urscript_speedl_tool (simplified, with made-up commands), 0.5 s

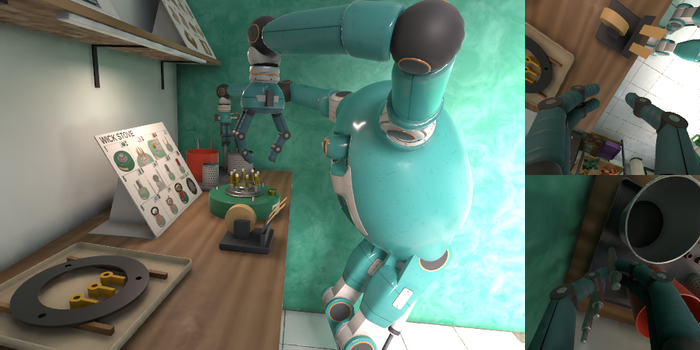R -172 241 1587, 2 100 -2, 34 -2 -94, 8, tips 0 -13 145, 12 12 146, -12 12 147. L 1 129 695, -1 100 0, 94 1 34, 35, tips 0 27 145, 12 -25 146, -12 -25 147. Base. Camera 386, 1 24 97, 100 -4 0

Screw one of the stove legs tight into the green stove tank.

right: speedl(in_tool([-0.045, 0.129, -0.041, 0.01, 0.01, -0.51]), a=5)
right: rq_move(255)
right: set_thumb([0.000, 0.008, -0.005])
right: set_index([0.000, -0.007, -0.001])
right: set_middle([0.000, -0.009, -0.004])
left: speedl(in_tool([0.000, 0.000, 0.000, 0.00, 0.00, 0.00]), a=5)
left: rq_move(184)
left: set_thumb([0.000, 0.000, 0.000])
left: set_index([0.000, 0.000, 0.000])
left: set_middle([0.000, 0.000, 0.000])
set_base([0.000, -0.001, 0.000])
